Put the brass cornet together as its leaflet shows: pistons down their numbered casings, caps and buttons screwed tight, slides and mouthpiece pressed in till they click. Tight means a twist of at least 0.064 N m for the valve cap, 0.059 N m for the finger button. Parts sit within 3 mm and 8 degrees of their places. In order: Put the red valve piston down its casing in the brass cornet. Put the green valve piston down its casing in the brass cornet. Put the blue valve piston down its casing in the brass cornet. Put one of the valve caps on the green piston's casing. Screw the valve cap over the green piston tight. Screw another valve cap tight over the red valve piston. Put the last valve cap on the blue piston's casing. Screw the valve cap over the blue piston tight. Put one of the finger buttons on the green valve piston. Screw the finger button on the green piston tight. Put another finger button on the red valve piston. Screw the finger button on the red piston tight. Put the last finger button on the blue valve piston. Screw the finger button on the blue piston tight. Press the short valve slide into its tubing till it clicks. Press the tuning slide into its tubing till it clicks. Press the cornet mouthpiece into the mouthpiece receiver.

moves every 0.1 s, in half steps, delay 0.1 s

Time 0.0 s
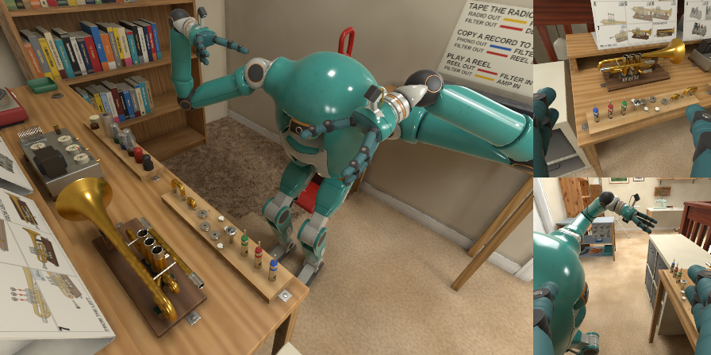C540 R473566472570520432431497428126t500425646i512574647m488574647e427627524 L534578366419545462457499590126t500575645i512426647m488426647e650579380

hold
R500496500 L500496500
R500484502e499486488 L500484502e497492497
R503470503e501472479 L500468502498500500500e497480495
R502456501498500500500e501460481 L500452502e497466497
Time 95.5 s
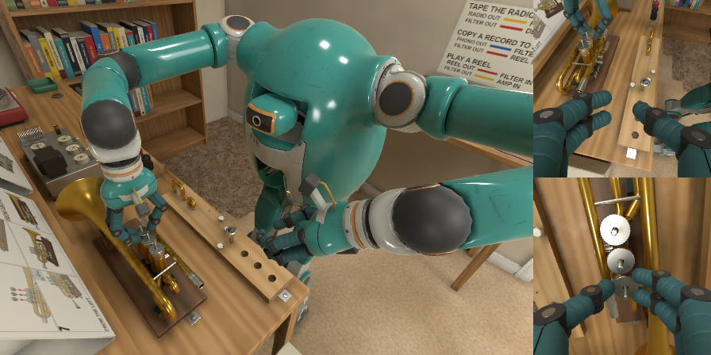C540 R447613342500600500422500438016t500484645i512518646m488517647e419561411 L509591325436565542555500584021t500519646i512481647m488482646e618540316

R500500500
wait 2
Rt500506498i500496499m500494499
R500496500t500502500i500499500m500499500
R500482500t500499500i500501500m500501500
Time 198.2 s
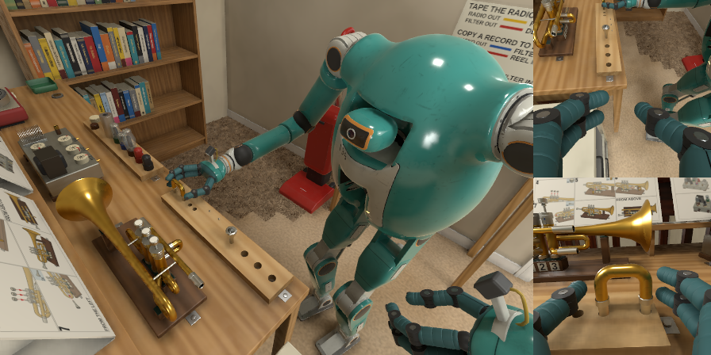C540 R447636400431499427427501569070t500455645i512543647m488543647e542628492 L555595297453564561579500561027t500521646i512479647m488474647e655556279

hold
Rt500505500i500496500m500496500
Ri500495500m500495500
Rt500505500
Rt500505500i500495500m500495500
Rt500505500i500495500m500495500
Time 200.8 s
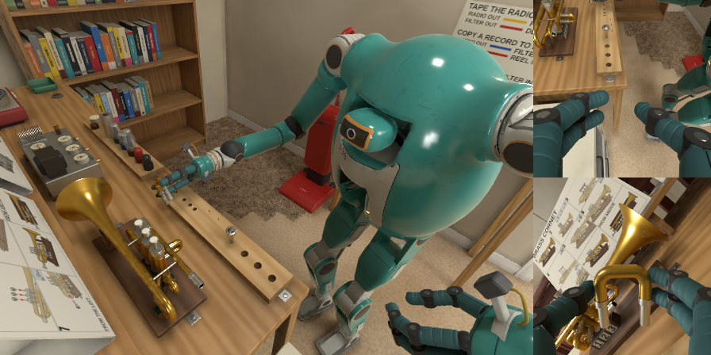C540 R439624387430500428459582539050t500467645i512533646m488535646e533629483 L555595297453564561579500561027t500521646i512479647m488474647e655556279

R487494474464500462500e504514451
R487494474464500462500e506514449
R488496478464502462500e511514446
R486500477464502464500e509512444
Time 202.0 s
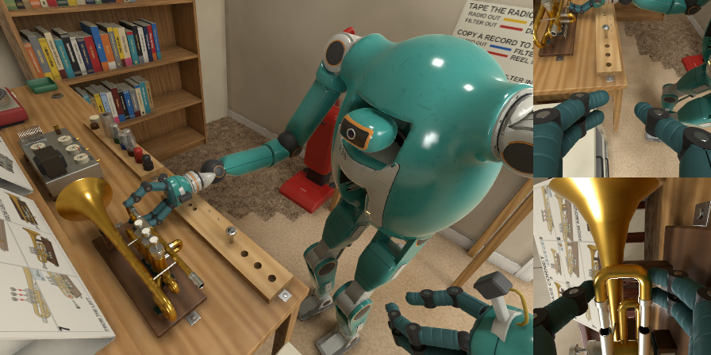C540 R428627368430500428500600500050t500467645i512533646m488535646e527632457 L555595297453564561579500561027t500521646i512479647m488474647e655556279

hold
hold
R500500500498498500500
R500502500496498501500
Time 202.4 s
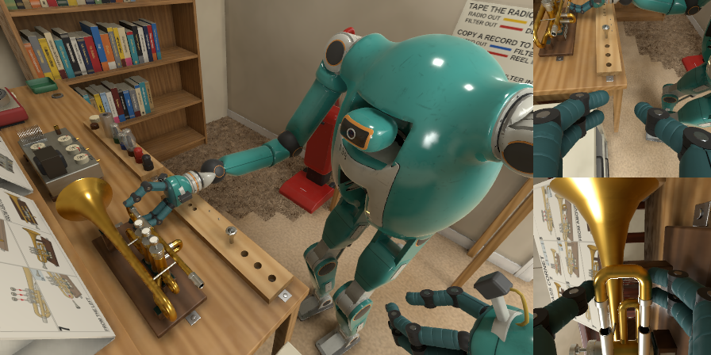C540 R428628368430500428500600500050t500467645i512533646m488535646e527632457 L555595297453564561579500561027t500521646i512479647m488474647e655556279

R500502498496498501500
R503500495
R507498494
R509500494
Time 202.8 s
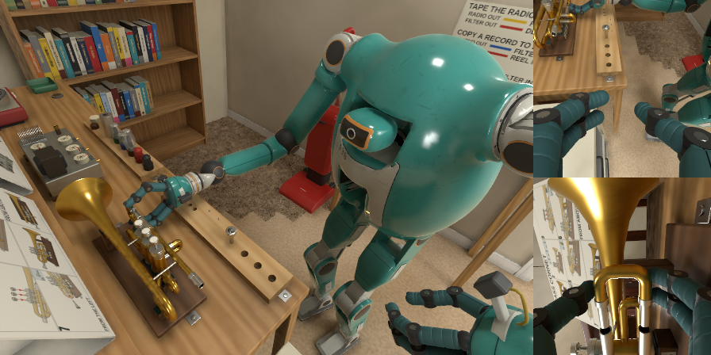C540 R429628367431498427500600498050t500467645i512533646m488535646e525631459 L555595297453564561579500561027t500521646i512479647m488474647e655556279

R507500494
R507500494
hold
hold
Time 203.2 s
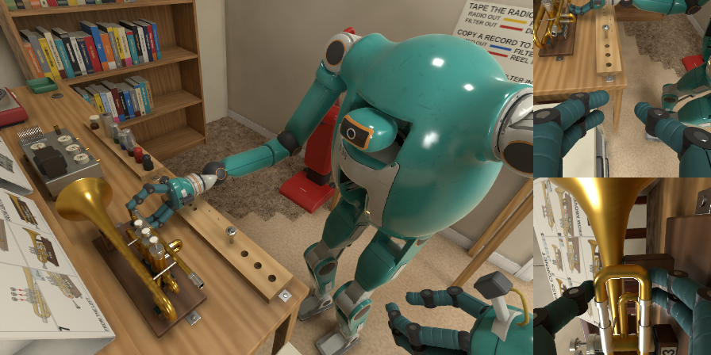C540 R430628366431498427500600498050t500467645i512533646m488535646e526631457 L555595297453564561579500561027t500521646i512479647m488474647e655556279

hold
R507500494
R514500488
R515500486
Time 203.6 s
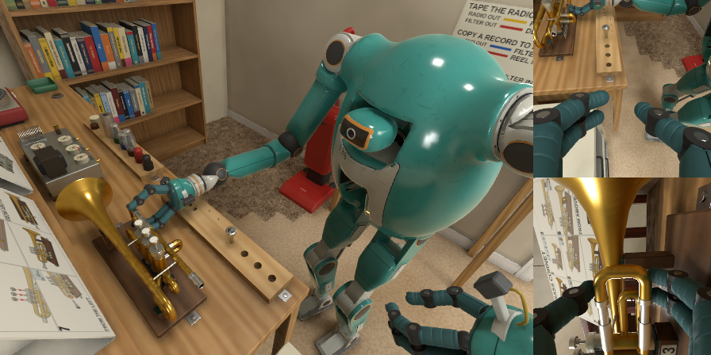C540 R431628365431498427500600498050t500467645i512533646m488535646e527632457 L555595297453564561579500561027t500521646i512479647m488474647e655556279

R515500484
R516500483
R517500485
R515500486
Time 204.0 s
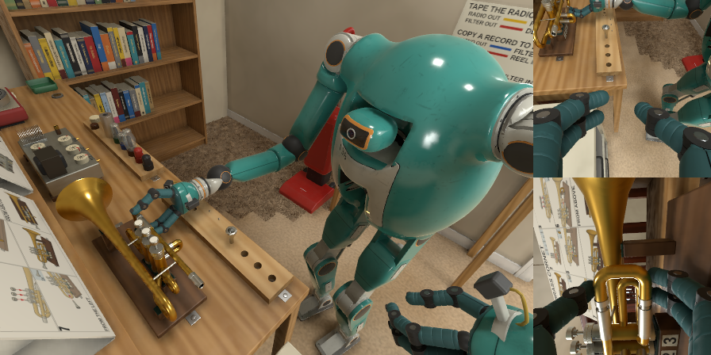C540 R435628361431498428500600498050t500467645i512533646m488535646e532633452 L555595297453564561579500561027t500521646i512479647m488474647e655556279

R517500485
R521500484
R522500480
R524500480
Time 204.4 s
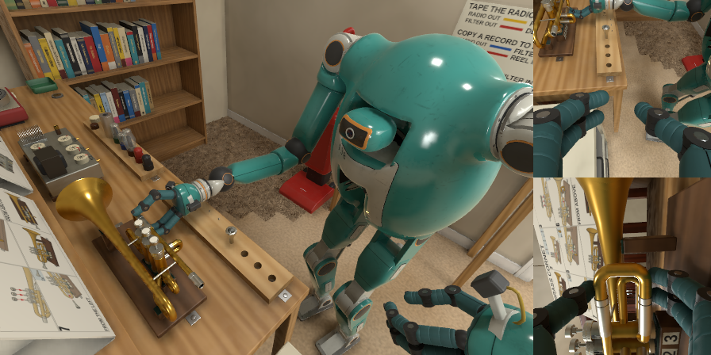C540 R435628361430498429499600498050t500467645i512533647m488535646e534634450 L554595297454564561579500561027t500521646i512479647m488474647e655556279

R524500480
R524500482500496500500
R522500482
R514500488
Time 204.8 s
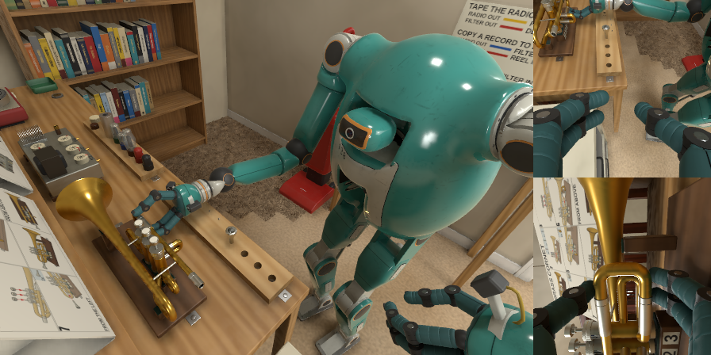C540 R435628361430498429499600498050t500467645i512534647m488535646e535634449 L554595297454564561579500561027t500521646i512479647m488474647e655556279

R507500496
R506500499
R507500496
hold
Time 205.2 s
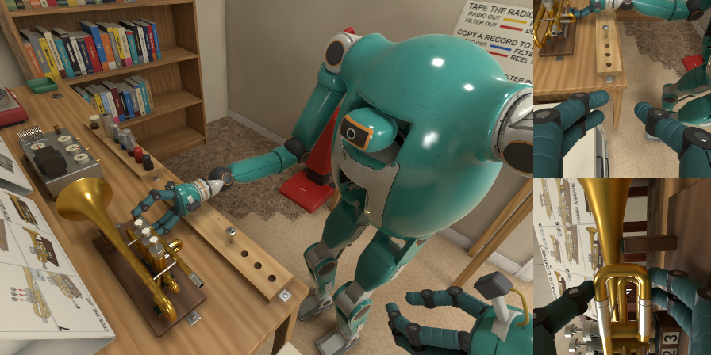C540 R435628361431498428499600498050t500467645i512533647m488535646e533634451 L555595297453564561579500561027t500521646i512479647m488474647e655556279

hold
Rt500512497i500490498m500490498 L484504517495500495500t500506500i500495500e485492489
R510500498t500501500i500499500m500499500 L467506533489498490500e467478482
R515500502t500499500i500501500m500501500 L462506536487498489500e460460481
R518498508t500498500i500503500m500503500 L465504534489498490500
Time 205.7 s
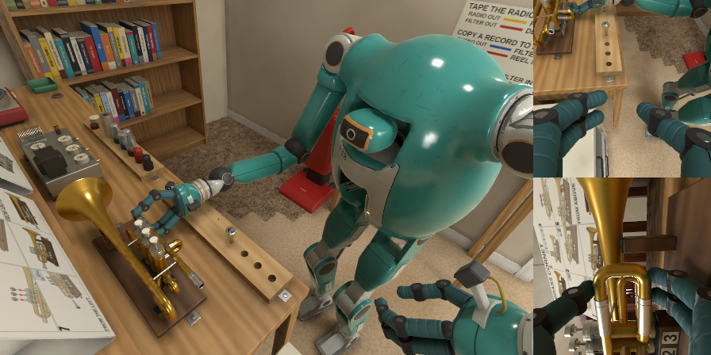C540 R435628361431498428499600498052t500465645i512534647m488535647e533634451 L551596301456568558579499561033t500525646i512476647m488474647e651554277

R519498512t500497500i500503500m500503500 L469506531490498492500e459464486
R514498515t500493500i500506500m500507500e509504504 L469506531490498492500e459504484
R514494521m500504500e517504518 L463508534489498490500e449542478
R516482531 L456506540487496489500e430566476
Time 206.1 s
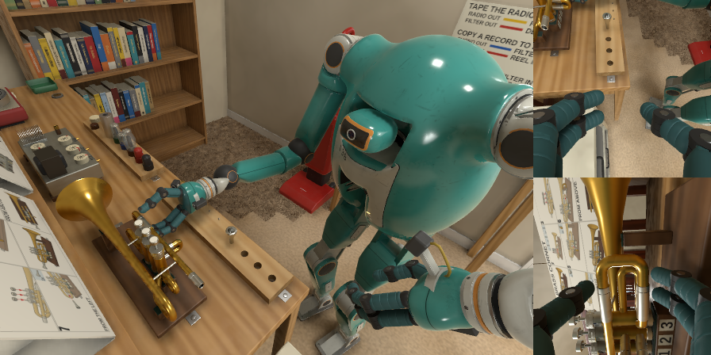C540 R439628363431498428499600498059t500462645i512538647m488539647e537635452 L544598307460576552578498563036t500527646i512474647m488474647e642548274

R520486538 L452510547484496487500e410578477
R516472548502498500500 L445508553482496486500e386578483
R512460563506498499500 L433510562479496481500e350564492
R503454569516494496500 L422512573476496479500e325540509
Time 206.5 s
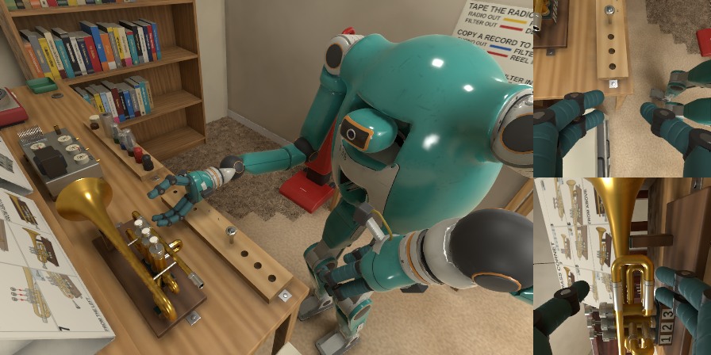C540 R442624371431499427500600499067t500458645i512541647m488542647e542637458 L534600317467584542576498565036t500527646i512474647m488474647e624564269

R493460564532486490500e470488536 L418514576474496478500e317520527
R486466557544482487500e440480532 L420514576474494478500
R484470558548480486500e416468544 L420516576474494478500
R481470556548482486500e401454556 L420514576474496480500
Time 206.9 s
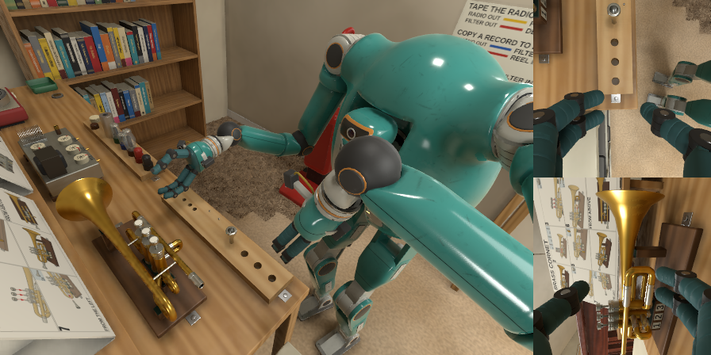C540 R442615385438519424505598520067t500458645i512542647m488542647e536634465 L517603332481595525573497568036t500527646i512474647m488474647e586569274

R483470554546482486500 L423514577474496480500
R486474549540484488500 L424518575474494478500e373466602
R489478538531488490500 L429522569471494476500e386440611
R492488525521492495500 L435532562474496480500e409446607
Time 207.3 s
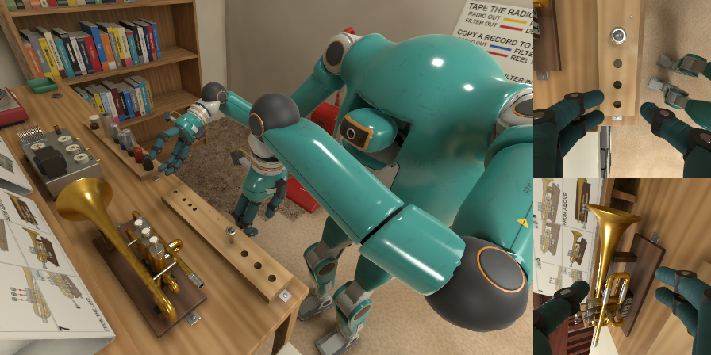C540 R438609397452551429508584554067t500458645i512542647m488542647e513621478 L499607349499600503570499572036t500527646i512474647m488474647e548561299

R497496511512496497500 L443548553e441486587
L457556542
R501498498 L473552525
L485540514500500502500
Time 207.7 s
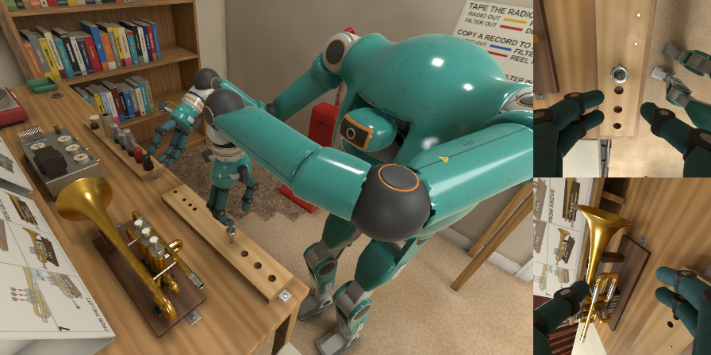C540 R438609400455557431509579561067t500458645i512542647m488542647e510618479 L488616359507600493569500573036t500527646i512474647m488474647e540560313

L494520508
hold
hold
hold
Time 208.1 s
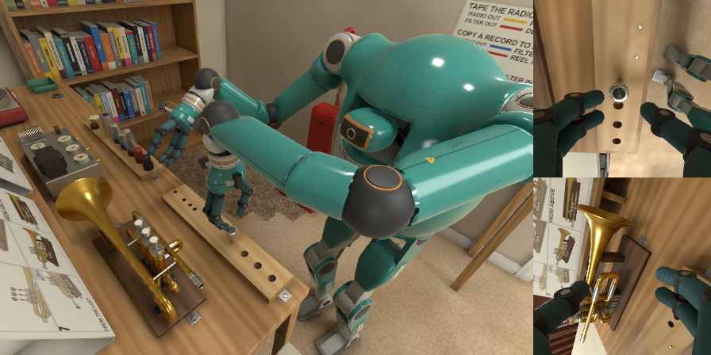C540 R438608400455557431508579560067t500458645i512542647m488542647e510618479 L486621361506600493569501573036t500527646i512474647m488474647e539562315

L501526498502500501500
L501548498
L503550497
L502536500
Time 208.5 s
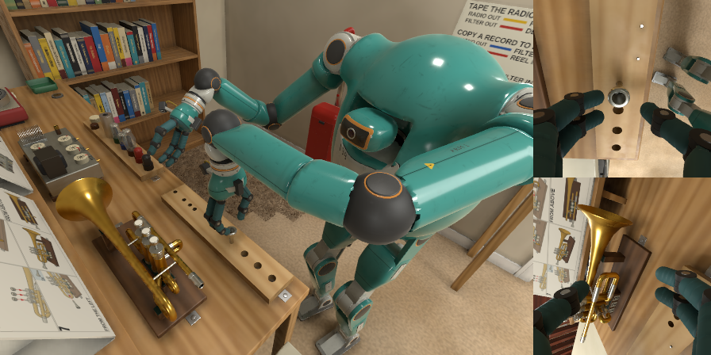C540 R438609400455557431509579560067t500458645i512542647m488542647e510618479 L487626360506600494569500573036t500527646i512474647m488474647e539565315

L500520500
L500506500
hold
hold
Lt500495500i500504500m500505500
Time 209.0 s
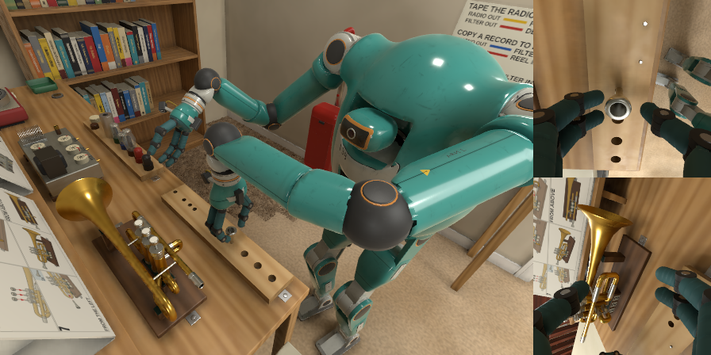C540 R438608400455557431508579560067t500458645i512542647m488542647e510618479 L487631360506600494569500573036t500527646i512474647m488474647e540568315

Li500505500m500506500
Lt500495500i500505500
Lt500495500i500505500m500506500
Lt500495500i500505500m500506500
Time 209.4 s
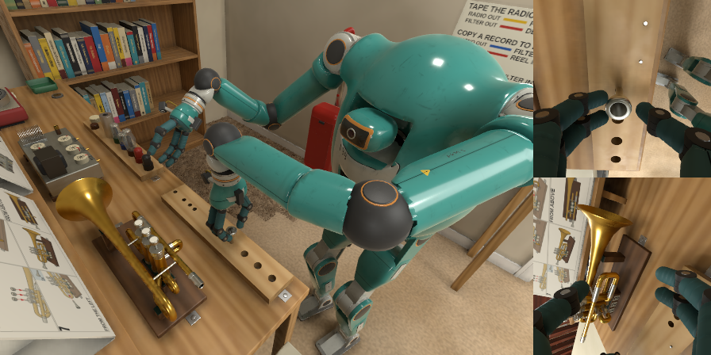C540 R438608400455557431508579560067t500458645i512542647m488542647e510618479 L487631360506600494569500573026t500522646i512478647m488479647e540568315

Lt500495500i500505500m500506500
Lt500497500i500505500m500506500
Lt500494498i500504499m500505498
Lt500484493i500511495m500512495
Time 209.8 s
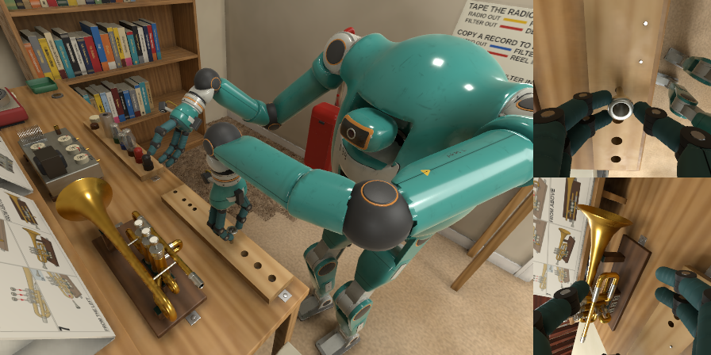C540 R438608400455557431508579560067t500458645i512542647m488542647e510618479 L487631360506600494569500573020t500520646i512482647m488483648e540568315

Lt500475487i500518492m500518491
L500496500t500473486i500519491m500519491
L500478500t500474487i500519492m500520491
L501458498502500501500t500475488
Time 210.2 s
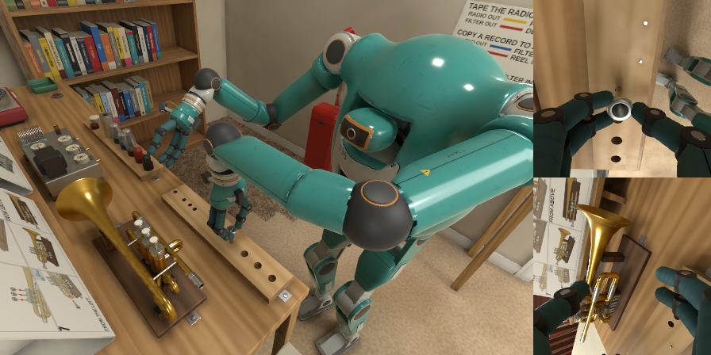C540 R438609400455557431509579560067t500458645i512542647m488542647e510618479 L487631360506600494569500573016t500517645i512483646m488485646e540568315

L506450484510498506500
L512456464519494512500
L519470444529490517500
L524482430538488521500
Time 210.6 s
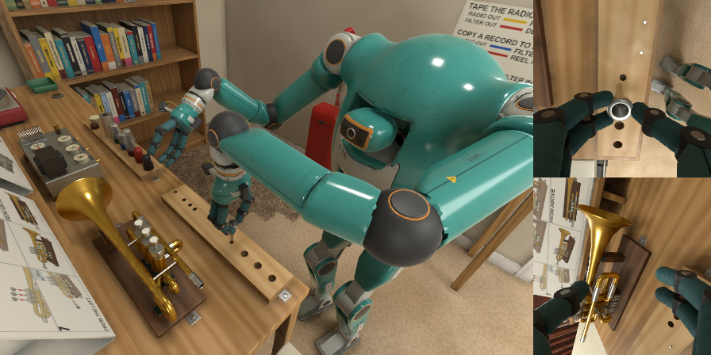C540 R438608400455557431508579560067t500458645i512542647m488542647e510618479 L488621355499600505567497574016t500517645i512483646m488485646e544564307

L528486423543488524500
L528486423544488526500
L527488425544488526500
L523492428541488525500
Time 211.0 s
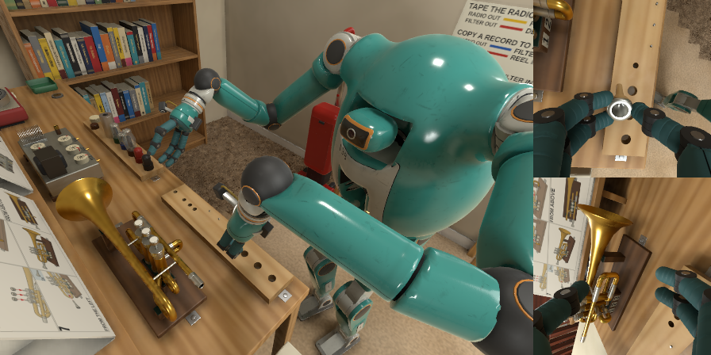C540 R438608400455557431508579560067t500458645i512542647m488542647e510618479 L494618340479592534561486578016t500517645i512483646m488485646e567570284

L517498430541488525500
L513502431543488524500
L510506434543488524500
L505508437544488526500
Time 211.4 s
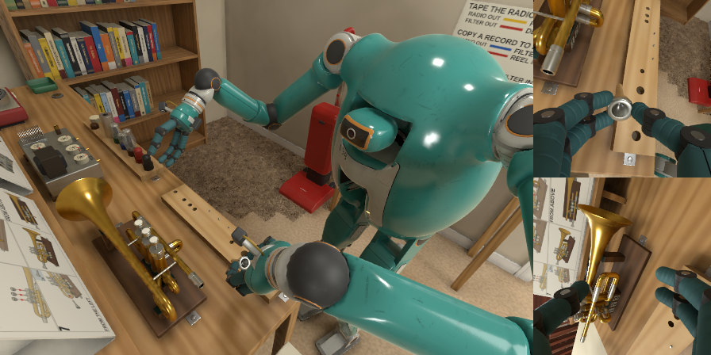C540 R438608400455557431508579560067t500458645i512542647m488542647e510618479 L497617325460572557559473576016t500517645i512483646m488485646e591579275

L501512440542486527500
L498516443542486527500
L498518443542488527500
L497518445542488527500
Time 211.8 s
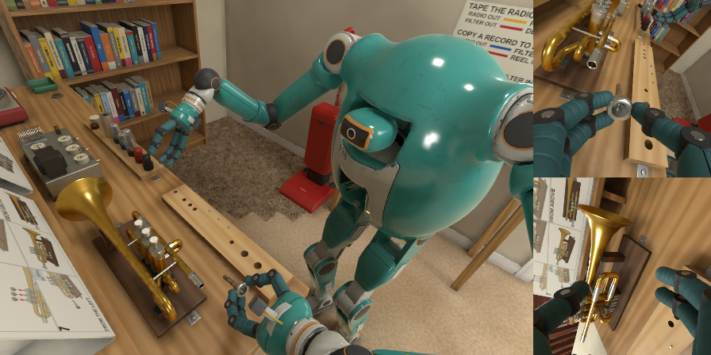C540 R438608400455557431508579560067t500458645i512542647m488542647e510618479 L497619313442542570558461571016t500517645i512483646m488485646e605592277

L496518451539488525500
L494516460536490522500
L487516472524494513500
L480516485512496505500
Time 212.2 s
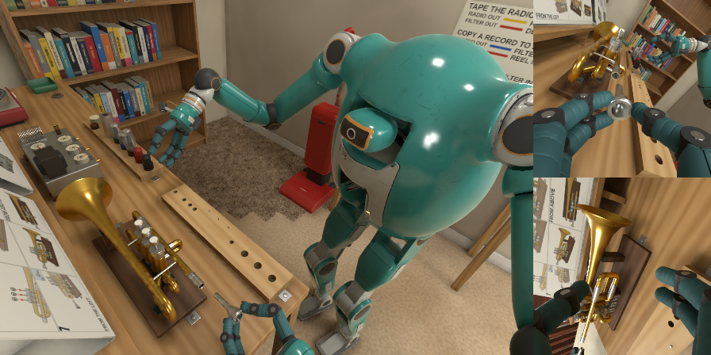C540 R438608400455557431508579560067t500458645i512542647m488542647e510618479 L496622303432511573561452563016t500517645i512483646m488485646e606606286

L484508494503498503500
L494504500
R500500500
L500500500
L499500502
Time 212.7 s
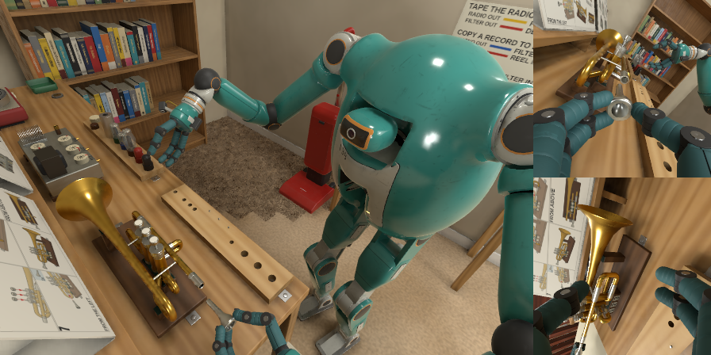C540 R438608400455557431508579560067t500458645i512542647m488542647e510618479 L493623301431507572561452563016t500517645i512483646m488485646e602608288

L491498515502502501500
L485498529503504503500
L484498527503504503500
L487500516
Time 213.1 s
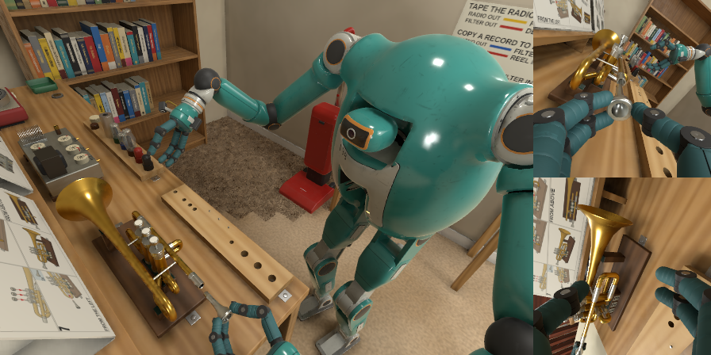C540 R438608400455557431509579560067t500458645i512542647m488542647e510618479 L491623305432505574563452561016t500517645i512483646m488485646e600609289

L492500508
L493500506
L493498506
L493500506
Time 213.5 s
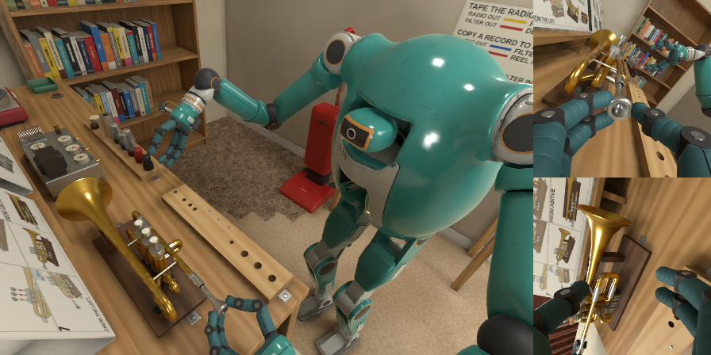C540 R438608400455557431508579560067t500458645i512542647m488542647e510618479 L489623307433505574563452561016t500517645i512483646m488485646e598610291

hold
L499500502
hold
hold
L495500503
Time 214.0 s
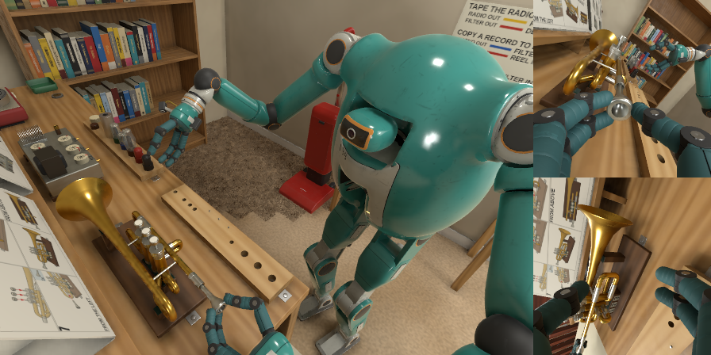C540 R438608400455557431508579560067t500458645i512542647m488542647e510618479 L489623308433505574563452561016t500517645i512483646m488485646e597610291

L490500509
L488500511
L487500514
L485500514
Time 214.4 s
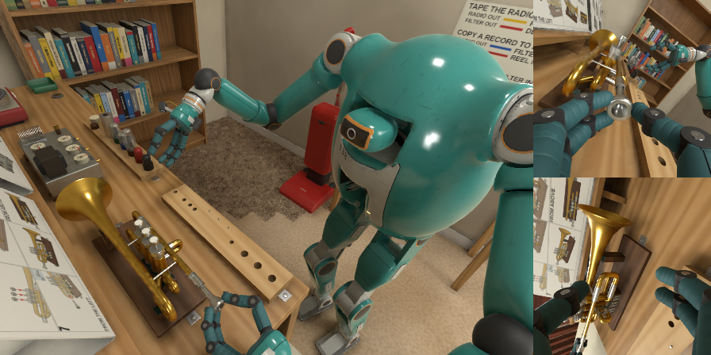C540 R438608399455557431508579560067t500458645i512542647m488542647e510618479 L488623309433505574563452561016t500517645i512483646m488485646e597610291

L487500514
L487500514
L487500516
L485500516
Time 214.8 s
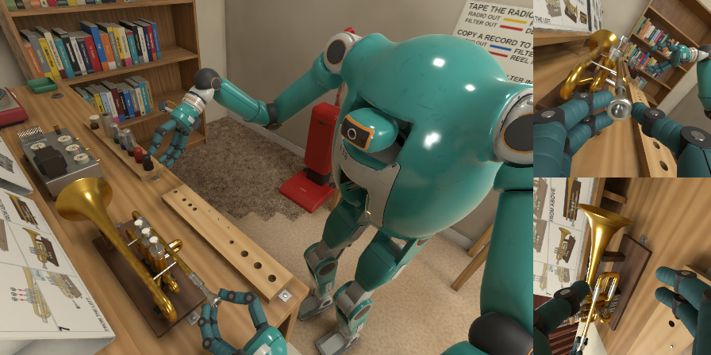C540 R438608399455557431508579561067t500458645i512542647m488542647e510618479 L486623310433505574563452561015t500517644i512483646m488485646e595610292

hold
L492500508
hold
hold
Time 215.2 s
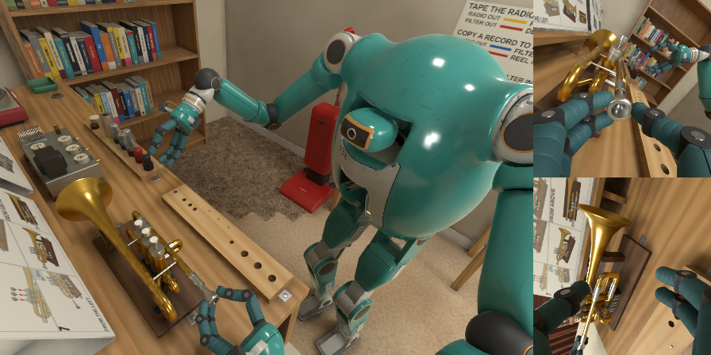C540 R438608399455557431508579560067t500458645i512542647m488542647e510618479 L485623311433505574563452561015t500517644i512483646m488485646e594610292

Lt500482492i500515494m500515494
Lt500494498i500505499m500505499
L493500506t500501500i500499500m500499500
L497500505t500502500i500498500m500498500
L507500496t500502500i500496500m500496500
L520498483500500498500t500503500i500496500m500496500
L538492470495498497500t500508500i500492500m500491500
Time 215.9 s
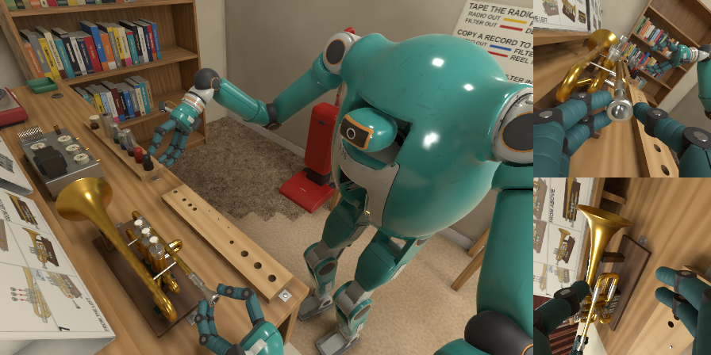C540 R438609400455557431509579560067t500458645i512542647m488542647e510618479 L485623311433505574563452561021t500520645i512481646m488482646e595611292

L549482467488498493500t500507500i500494500
L557464473474494486500
L560446485462490479500m500498500
L560442493459490477500
